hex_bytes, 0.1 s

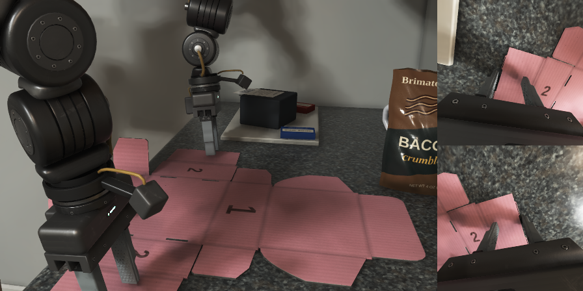R -113 315 440, 16 98 10, -27 14 -95, 50. L -13 315 952, 11 98 -15, -11 -14 -98, 50. Base. Camera 333, 0 31 95, 100 0 0

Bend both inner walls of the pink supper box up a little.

7FB7DD8098008008008B58008278088008008008CA800800800
